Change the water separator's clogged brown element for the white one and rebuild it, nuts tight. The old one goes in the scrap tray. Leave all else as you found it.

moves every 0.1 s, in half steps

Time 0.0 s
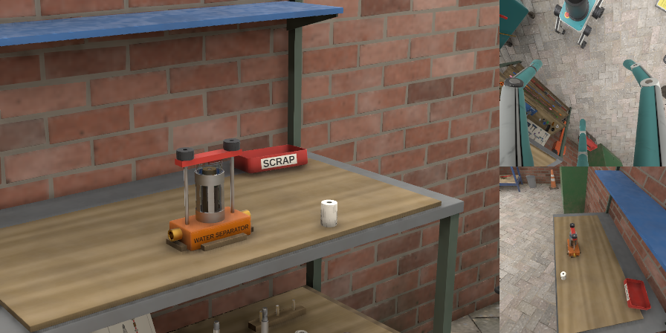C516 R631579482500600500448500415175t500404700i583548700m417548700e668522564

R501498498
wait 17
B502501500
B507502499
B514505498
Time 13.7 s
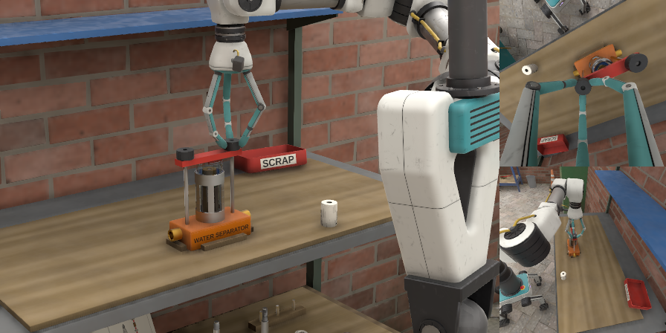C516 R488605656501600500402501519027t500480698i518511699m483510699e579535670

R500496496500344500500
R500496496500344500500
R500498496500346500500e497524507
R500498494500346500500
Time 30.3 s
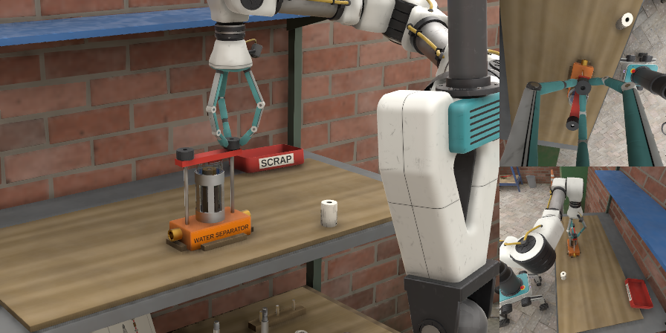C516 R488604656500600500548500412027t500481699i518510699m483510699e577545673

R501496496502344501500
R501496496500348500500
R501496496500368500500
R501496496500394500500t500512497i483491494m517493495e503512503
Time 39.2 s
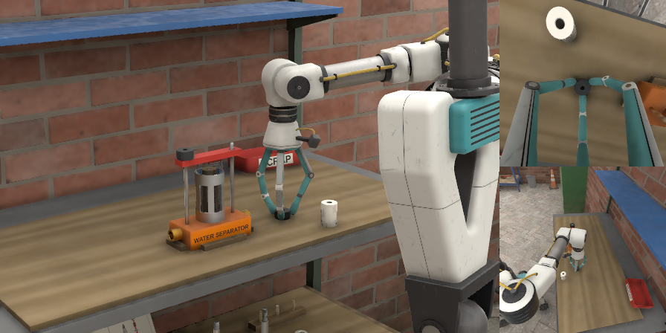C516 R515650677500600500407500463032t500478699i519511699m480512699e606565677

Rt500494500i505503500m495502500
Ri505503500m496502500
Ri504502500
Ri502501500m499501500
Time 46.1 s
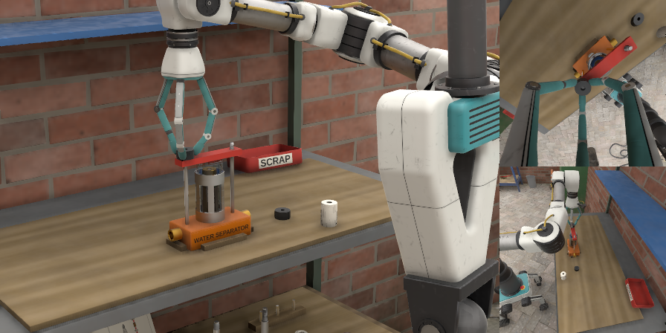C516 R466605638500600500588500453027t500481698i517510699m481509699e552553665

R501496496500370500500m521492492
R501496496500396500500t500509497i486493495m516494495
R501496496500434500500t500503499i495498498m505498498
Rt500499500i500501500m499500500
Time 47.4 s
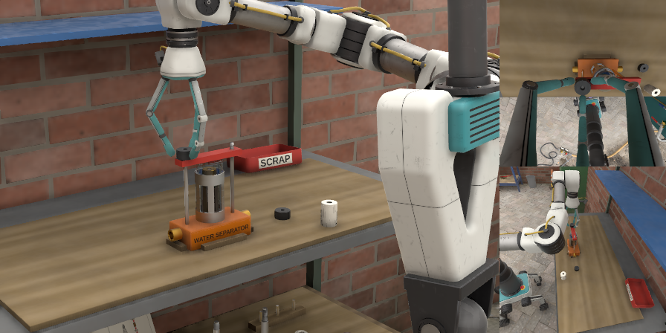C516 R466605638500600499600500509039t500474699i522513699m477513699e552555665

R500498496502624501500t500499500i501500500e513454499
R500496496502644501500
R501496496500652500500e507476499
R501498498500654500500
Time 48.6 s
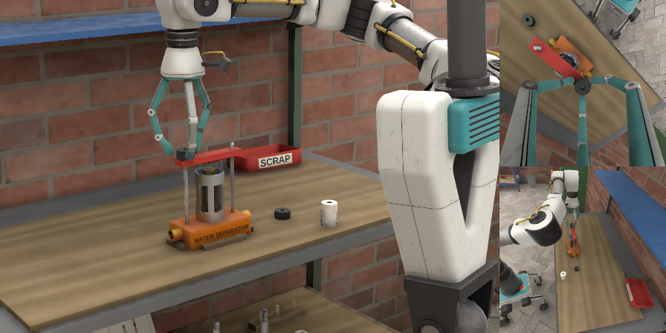C516 R466605638500600501428500430041t500473699i523513699m477513699e555541663

R501498498500654500500
R499498497500656500500e502470490
R501496498500656500500
R501496496500656500500e503488497
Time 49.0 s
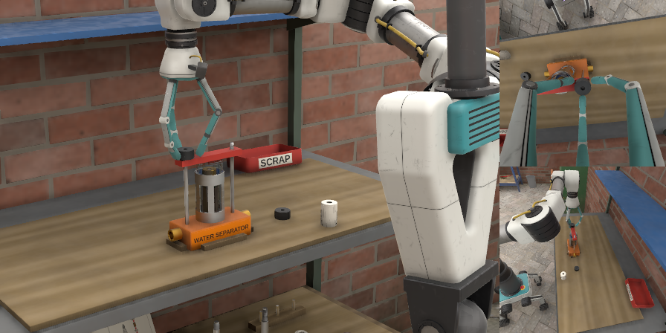C516 R466605638501600500400501509041t500473699i523513699m477513699e555536661

R501496496500656500500
R501500498500656500500e504484495
R501498498500656500500
R501496496500654500500
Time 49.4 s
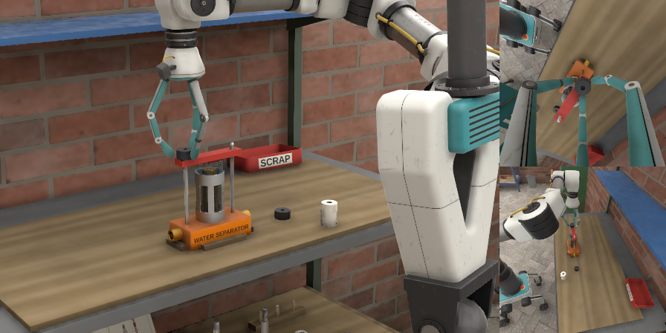C516 R466605638501600500443501582041t500473699i523513699m477513699e555533660

R501496496500654500500e507468488
R500498496500654500500
R499498497500652500500e504454478
R500496496500634500500
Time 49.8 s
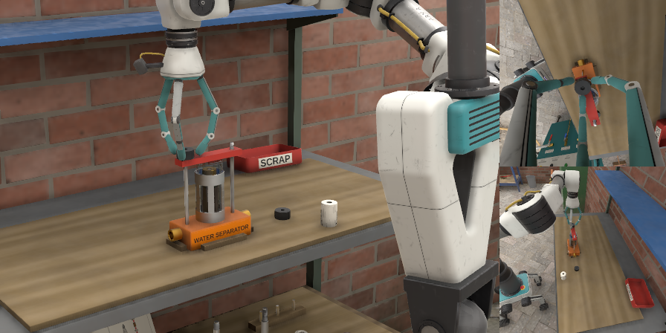C516 R466605638500600499524501597041t500473699i523513699m477513699e556528658

R501496496502606501500t500502500i498499500m502499500
R501498498502568501500t500508500i493497500m507496500
Rt500501500i498499500m503499500
R501498498500512500500t500507498i491495497m509495497
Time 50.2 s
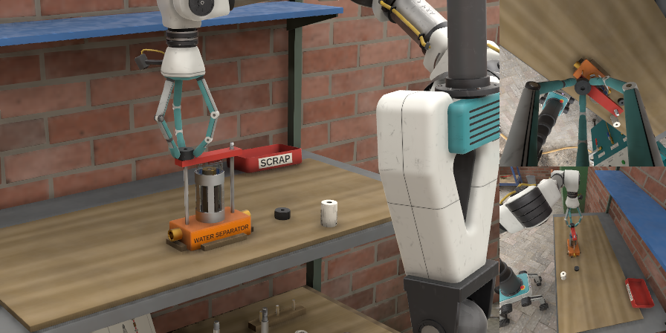C516 R466605638500600500566500575032t500478699i519511699m480511700e557523656

Rt500511497i486492496m515492495
Rt500509498i489494497m512493496
Rt500509497i488493496m514492495
Ri487493496
Rt500509497
Ri486493495
Rt500510497m515491495
hold
Ri485492495m516491495
R501498496500486500500t500511497e498500499
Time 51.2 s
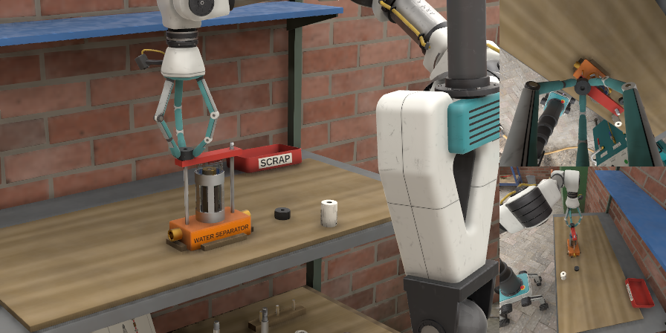C516 R466605638500600500567500574028t500480698i517510698m482510699e557523656

R500498496500462500500i484492494m517491494
R500498496500428500500t500512497
R500498496500392500500i484491494m518490494
R501496496500366500500i483490494e497536518
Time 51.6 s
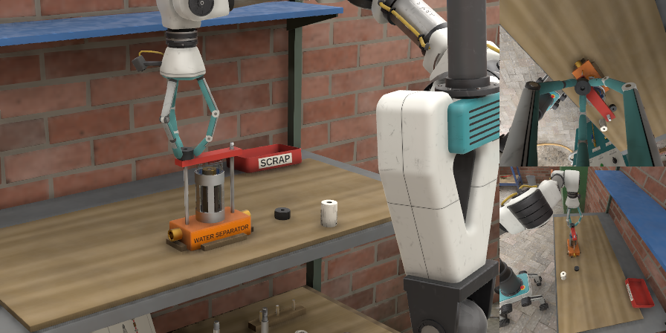C516 R466605638500600500540500591028t500480698i517510698m482511699e556525657

R501496496500352500500m519489493
R501496496500346500500t500512496e498536516
R501498496500344500500t500513496i482490493m520489493
R501498496500344500500i482489493e497534514
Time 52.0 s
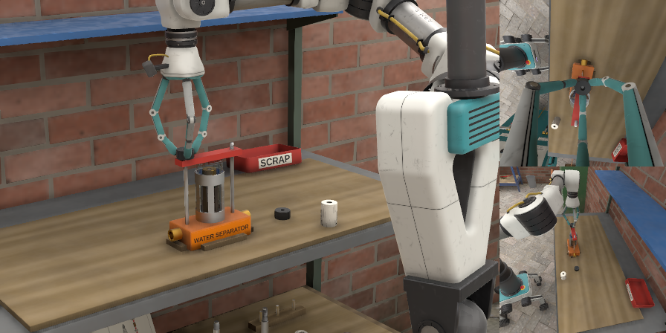C516 R466605638501600500459500591028t500480698i517510698m482510699e556531659

R501498496500344500500
R501496498500344500500
R501498498500344500500e499534513
R501496498500344500500
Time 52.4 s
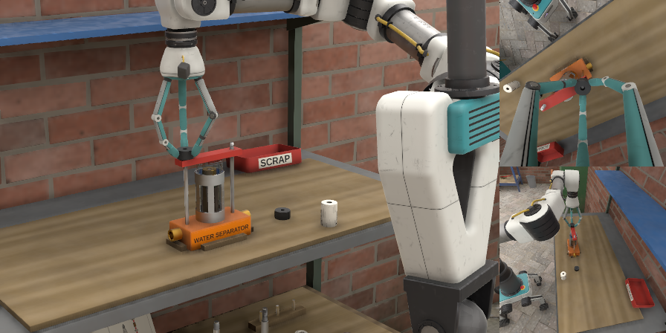C516 R466605638501600500404500528028t500480698i517510698m482511699e555536661

R501496498500346500500e497524507
R501498498500346500500
R501496498500344500500
R501498498500344500500e497530507
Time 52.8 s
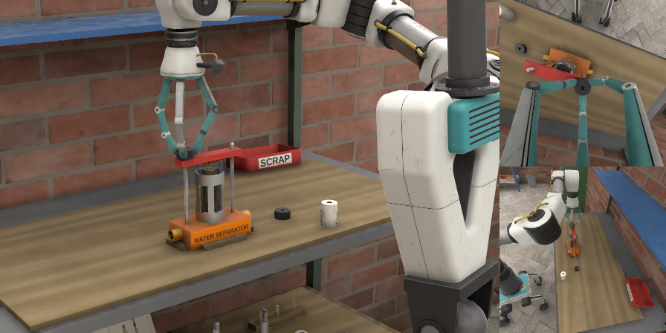C516 R466605638500600500416500445028t500480698i517510698m482511699e555540663

R501498498500344500500
R501496496500344500500e498522506
R500496496502344501500
R499496497502344501500
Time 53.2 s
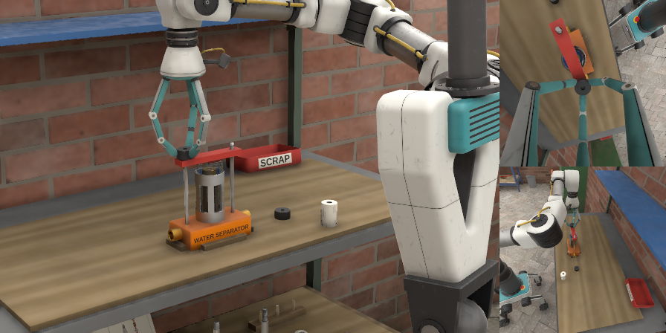C516 R466605638500600500488500401028t500480698i517510698m482511699e554544664

R499498497500344500500e496526505
R499498497500344500500
R501496496500344500500e499520504
R500496496500344500500
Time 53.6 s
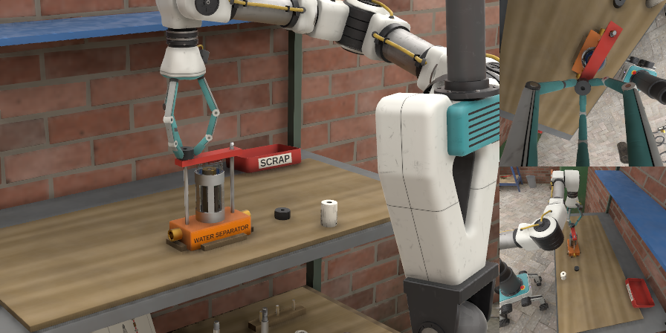C516 R466605638500600500568500427028t500480698i517510698m482511699e553548664

R501496496500344500500e501514503
R500498496500356500500
R500498496500378500500
R501498496499414502500t500507498i491495497m510494497
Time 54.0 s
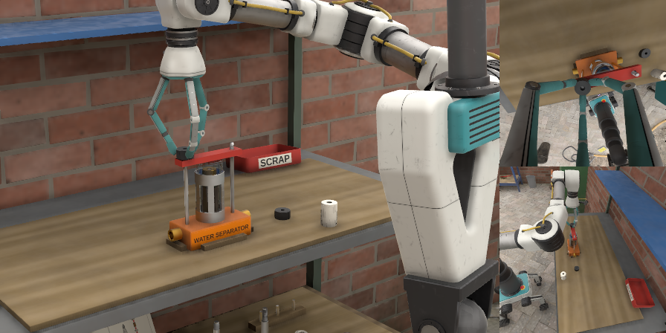C516 R466605638500600500600500499028t500480698i517510698m482511699e553551664

R501496496499450502500t500499500i499500500m500500501
Ri501500500m499500500
Rt500499500i501500500m499501500
Rt500498500i502501500m499501499
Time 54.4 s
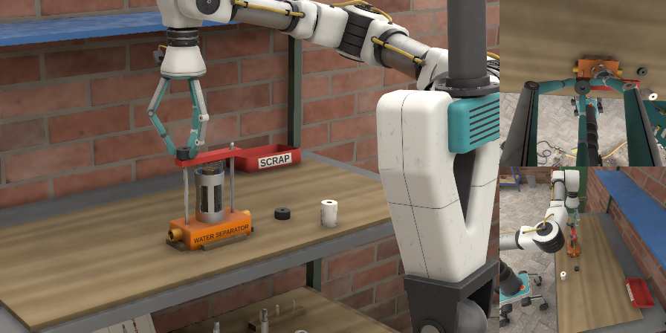C516 R466605638500600499598500520032t500478698i519511699m480511699e553552665

Rt500498500i502501500m498502500
hold
Rt500499500i502501500m498501500
R499498497502514501500t500498501i502501500
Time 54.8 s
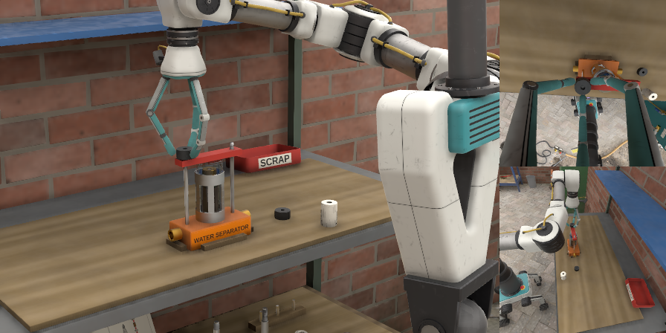C516 R466605638500600499598500520037t500476699i521513699m478513699e553552665

R499498497502538501500t500498501
R499498497500574500500i502500500e504488500
R501498496500610500500t500499500
R501498496500636500500
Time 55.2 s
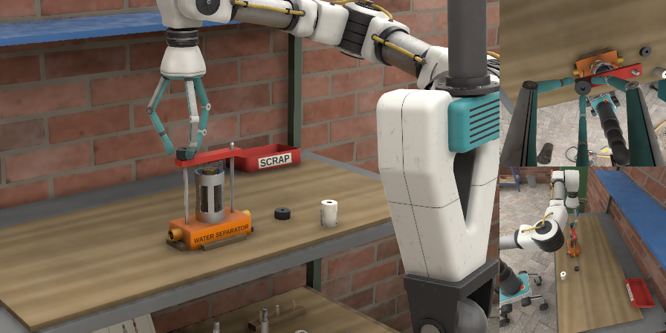C516 R466605638499600500598501479040t500473699i523513699m477513699e553550664

R501498496500648500500e503486499
R501498498501652498500
R501498498498654499500e501478496
R500496496500656500500
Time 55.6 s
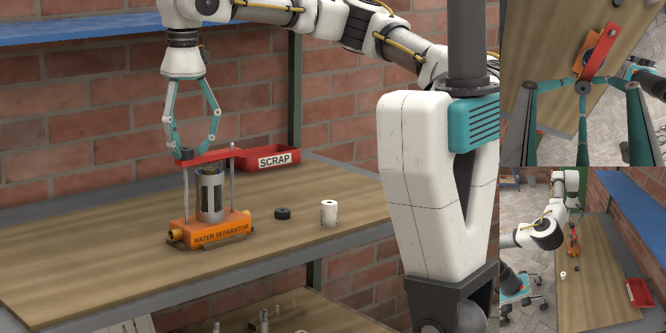C516 R466605638500600500549500413040t500473699i523513699m477513699e554548664

R500496496500656500500
R501498496500656500500e503480497
R499498497500656500500
R501498498500656500500
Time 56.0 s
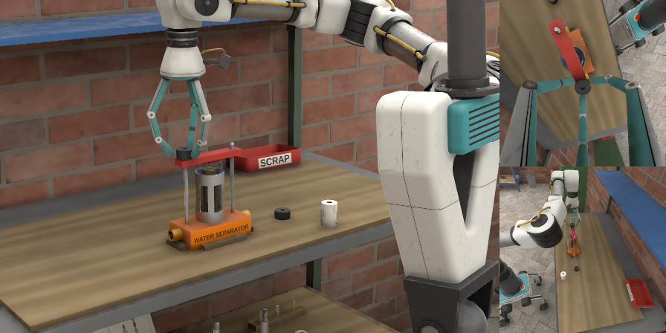C516 R466605638500600500465500406040t500473699i523513699m477513699e554544663

R501496496500656500500e504478495
R501496496500656500500
R499498497500654500500e505474493
R501498498500654500500
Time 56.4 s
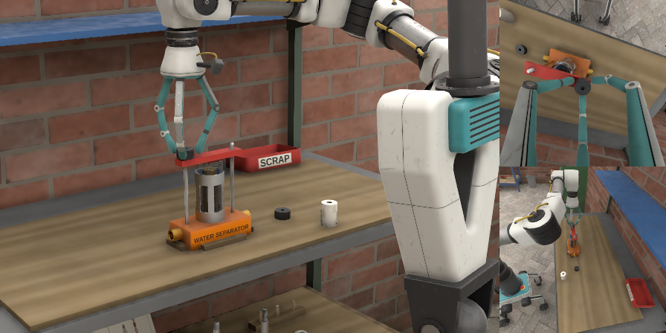C516 R466605638500600501406500466040t500473699i523513699m477513699e555540662

R501498498500656500500e506470491
R501498498500656500500
R501496496500656500500
R499498497500656500500e502474490
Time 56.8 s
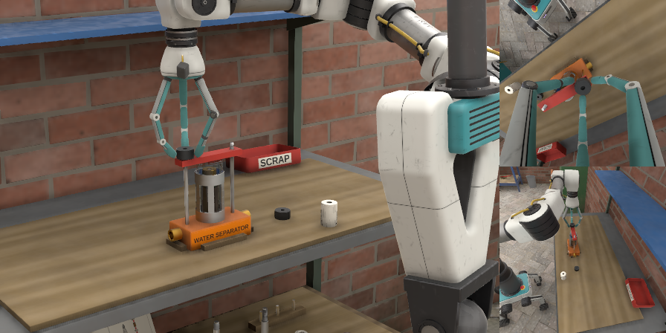C516 R466605638501600500413500550040t500473699i523513699m477513699e555535661

R499498497500656500500
R501498498500656500500e505466487
R501498496500654500500
R501496496500654500500
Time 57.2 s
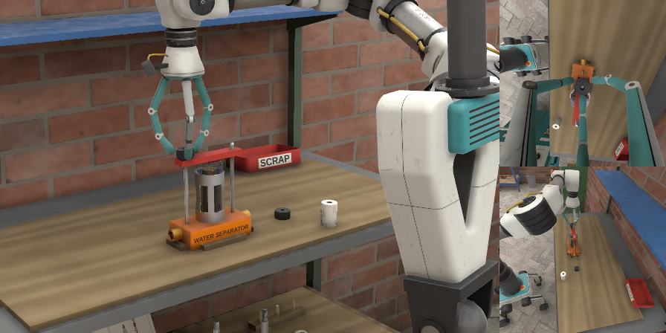C516 R466605638501600500482500598040t500473699i523513699m477513699e556530659

R501498496500654500500e504466484
R500496496500644500500
R501498496500622500500
R501496498502588501500t500505500i496498500m504498500
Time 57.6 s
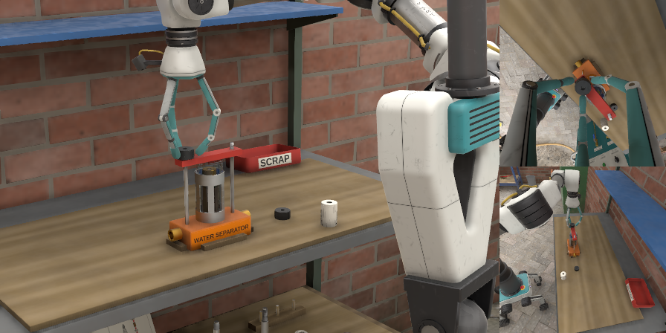C516 R466605638500600499556500583040t500473699i523513699m478513699e556524656

R501498498502550501500t500510500i491495500
Rt500505500
R501498496500506500500t500499500i497498500m504498500
Rt500505498i496498498m505496498
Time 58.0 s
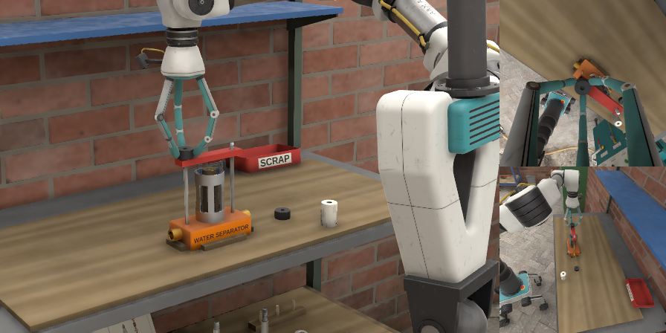C516 R466605638500600500568500574031t500478700i518510700m481511699e557523655

Rt500512497i488494496m512492496
Rt500516495i482491493m516490494
Rt500513496i485493495m512492495
Rt500512497m512491496
Rt500511497
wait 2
R501498496500474500500
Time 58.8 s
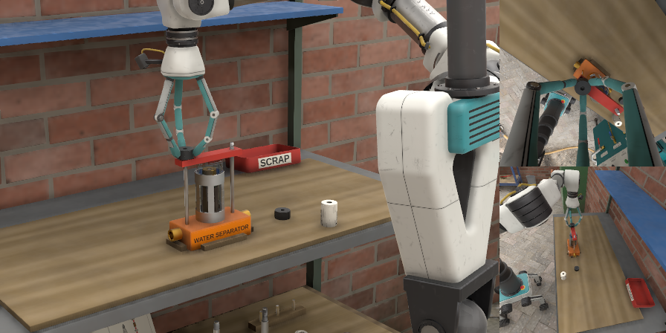C516 R466605638500600500567500574028t500480699i517510699m482511699e557523656

R501498496500446500500e498512506
R501498496500406500500t500512496i485491495m513490495
R501498496500376500500t500514496i484489494m516489494
R501498496500356500500t500516495i482488493m518488493e499538519
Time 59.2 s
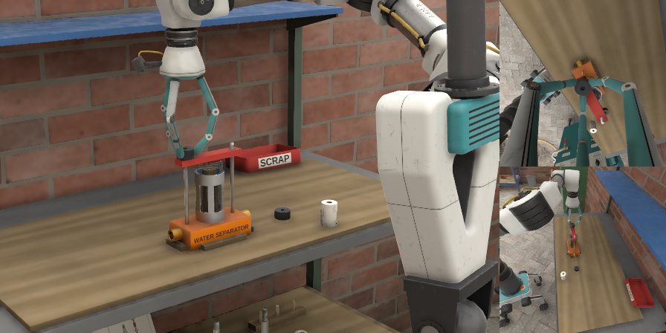C516 R466605638500600500522500598028t500480699i517510699m482511699e556526657

R501498496500348500500t500516495i481487493m519488493
R501496496500346500500
R501496496500344500500t500514496i484490494m516489494e496538516
R501496498500344500500t500512497i486491495m514490495
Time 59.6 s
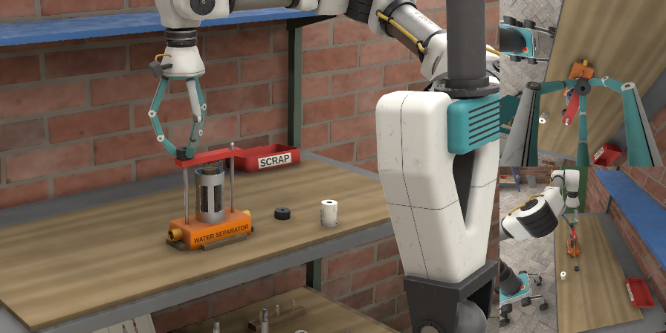C516 R466605638501600500440501580028t500480699i517510699m482511699e556532660

R501496498499344502500t500511497i487491495m513491495e497530512
R501498498500344500500
R501498498500344500500
R501498498502344501500e496530509
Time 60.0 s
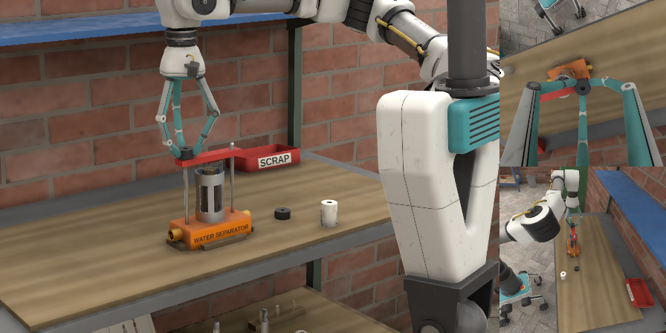C516 R466605638501600500400501506028t500480699i517510699m482511699e555537661

R501498498500346500500
R501496498500346500500t500512496i486490495m514491495
R501498498500344500500t500514496i484489494m516489494e495526507
R501498498500344500500t500511497i488491495m513491496
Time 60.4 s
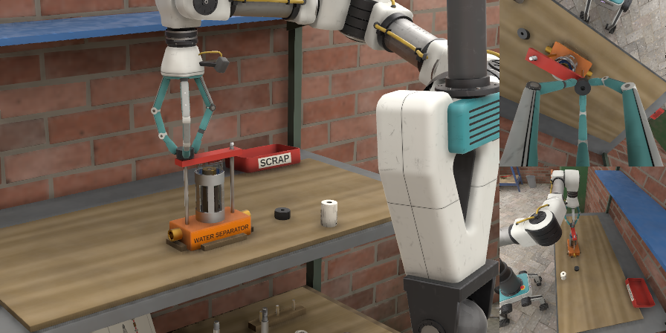C516 R466605638500600500430500428028t500480699i517510699m482511699e554542663

R501496498501344503500t500512497i486490495m514491495
R499498497500344500500t500511497i487491495m513491495e496524505
R499496497500344500500
R499496497500344500500t500512497i486490495m514490495
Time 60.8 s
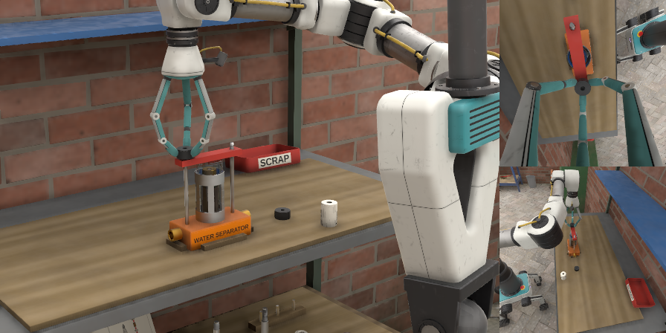C516 R467605638500600500510500400028t500480699i517510699m482511699e554545664

R500498496500344500500t500511497i488490495m513491495e497520503
R500496496501344503500t500512497i487490495m514491495
R500498496501344503500t500511497i488490495m513491495
R500498496502344501500
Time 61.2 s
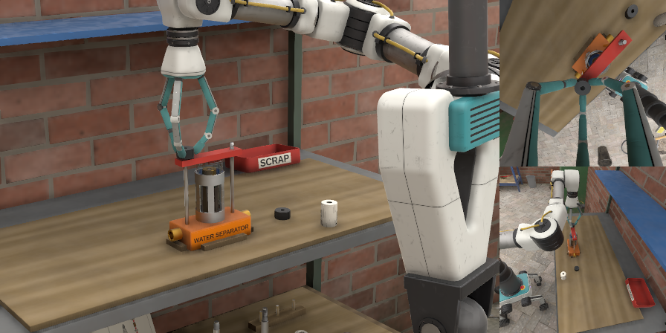C516 R466604638499600500582500443028t500480699i517509699m482511699e554548664

R500498496500348500500e497522503
R500496496500368500500
R500496496500394500500t500509498i491493497m510494497
R500496496500432500500t500503499i497498499m503498499
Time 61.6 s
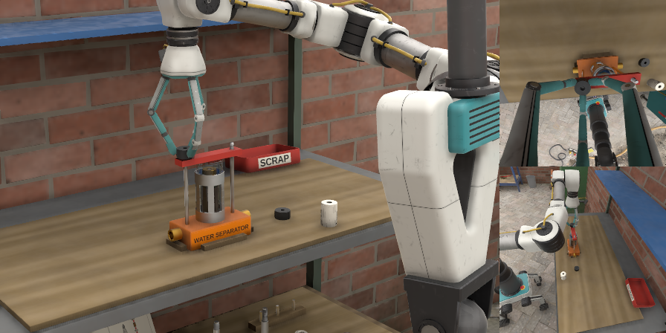C516 R466604638500600499599500511028t500480699i517510699m482511699e553551664

Rt500499500i501500500m499500500
Rt500499500i501500500m499500500
R501498496t500498500i501500500m498501500
Rt500498500i501501500m498501500
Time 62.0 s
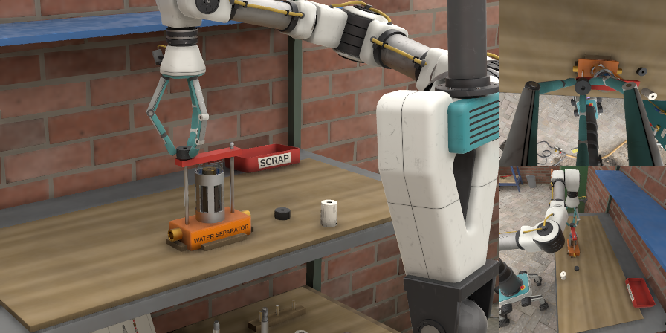C516 R466604638500600500598500520033t500477699i519511699m480512699e552552664

Rt500497500i503501500m497501500
Rm499501500
Rt500498500i502501500m499500500
Ri501501500m499500500
R501498498500504500500t500499500i501501500m499501500
R501498498500524500500
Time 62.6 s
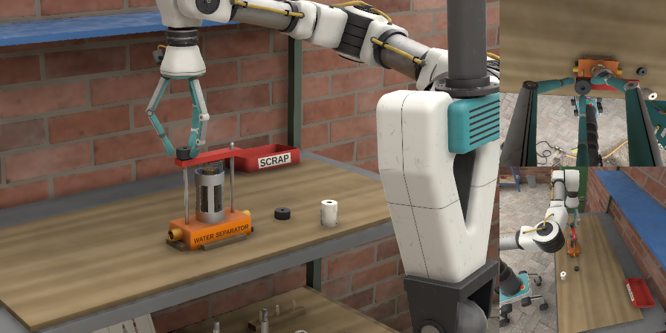C516 R466604638500600499598500520039t500474699i523513699m477513699e552552664

R501498498500554500500e504494501
R500498496500594500500
R500496496500626500500e503484499
R500496496500646500500
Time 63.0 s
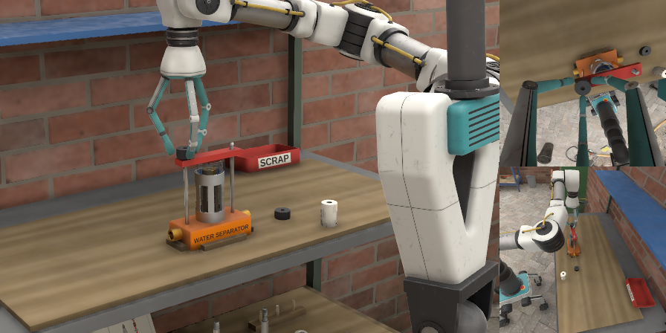C516 R466605638500600499598500478040t500474699i523513699m477514699e553551664

R501496496500654500500e505478498
R501498496501658498500
R501498498501658498500e502474494
R500498496500658500500
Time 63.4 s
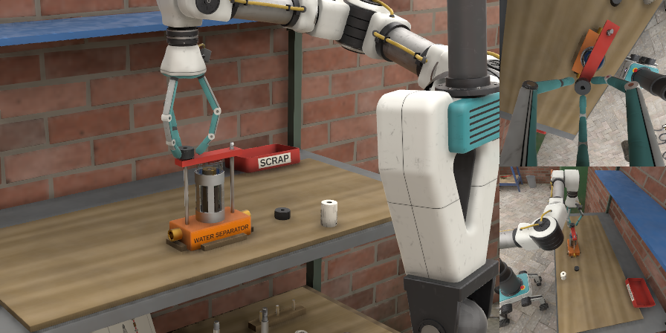C516 R466604638500600500547500411040t500474699i523513699m477514699e554547664

R499498497500658500500
R501498498500658500500e503478497
R501498498500658500500
R501498498500658500500
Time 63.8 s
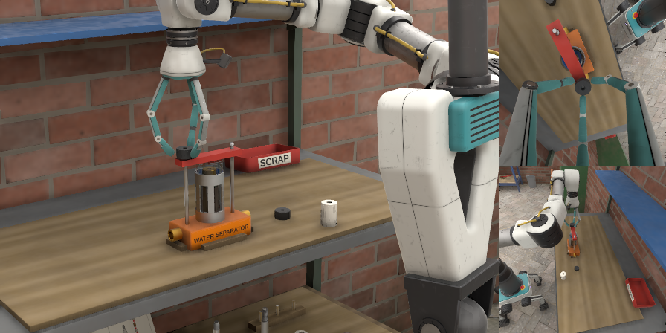C516 R466604638500600500461500408040t500474699i523513699m477514699e554543663

R501498496500656500500e504478495
R501496496500636500500
R501498496500608500500t500502500i498499500m502499500
R500496496500568500500t500505500i496498500m506496500
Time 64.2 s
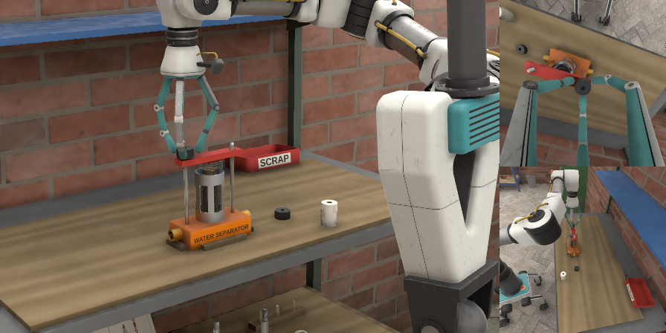C516 R466604638500600500408500462039t500474699i523513699m477513699e555540662

Ri496498500m508495500
Rt500505500i496498500m504498500
Rt500500501i496498500m499500500
Rt500499500i500500501
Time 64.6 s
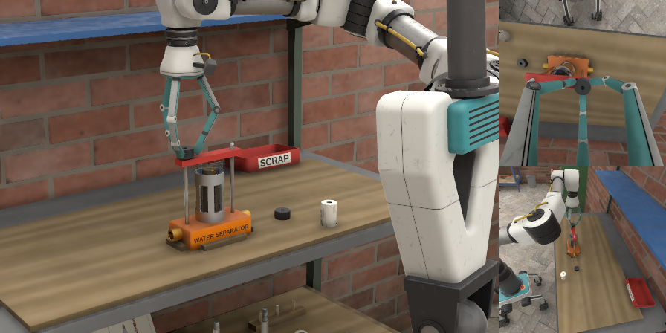C516 R466604638500600500403500476031t500477700i518511700m481511700e555539662

Rt500507498i493496498m509494497
R501498498t500513496i487492495m516491495
R501498498500496500500t500511497m514492496
R501498498500476500500t500512496i486492495m515491495
R501498498500446500500e501506503
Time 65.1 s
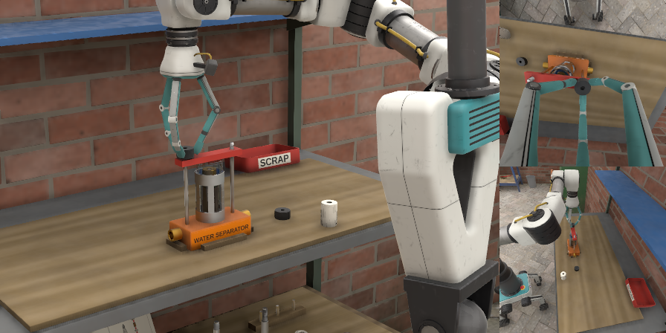C516 R466604638500600500404500470028t500479699i517510699m482511699e555539662

R501498498500406500500
R501496498500374500500t500511497
R499498497500354500500e494528509
R499496497500346500500
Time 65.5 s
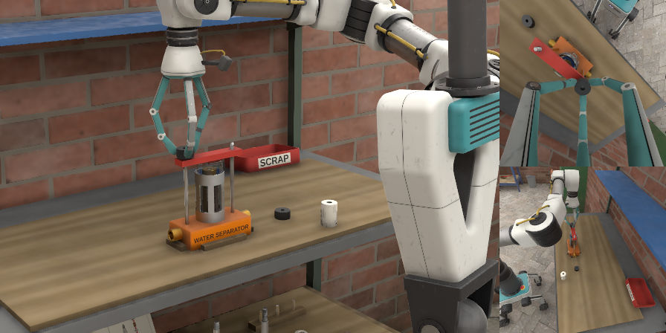C516 R466604638500600500444500417028t500480699i517510699m483511699e554542663

R499498497502342501500e496524505
R500496496502342501500i485491494m516489494
R501496496502342501500t500513496i483490493m518488493e496524505
R500496496500342500500t500515495i481489492m520487492e497520503
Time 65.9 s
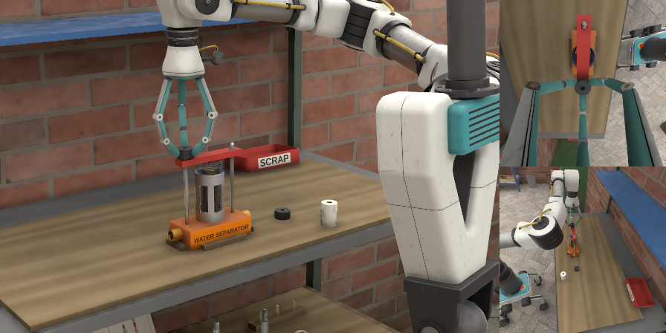C516 R466604638500600500528500404028t500480699i517510699m483511699e554546664

R501496498500340500500t500513496i483490494m518489493
R500496496500340500500t500510497i487492495m515490494
R500498496502340501500e497522503
R500496496502346501500t500511497
